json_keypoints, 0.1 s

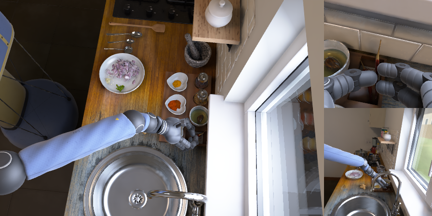R 1082 -299 971, 77 3 -64, 11 -99 10, 0, tips 0 -13 159, 15 8 161, -15 8 160. Base. Camera 944 -640 2214, -1 35 -94, 100 9 2
{"arm": {"points": [990.1, -301.9, 1048.5, 1080.8, -289.0, 970.4, 1083.1, -308.7, 972.3], "thumb": [0.0, -12.8, 159.5], "index": [15.2, 8.2, 161.1], "middle": [-15.2, 7.7, 160.4]}, "base": [0.0, 0.0, 0.000]}

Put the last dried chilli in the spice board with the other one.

{"arm": {"points": [989.3, -302.3, 1044.6, 1080.0, -289.4, 966.5, 1082.3, -309.1, 968.4], "thumb": [0.0, -5.8, 155.5], "index": [15.2, 2.2, 157.1], "middle": [-15.2, 2.7, 157.4]}}
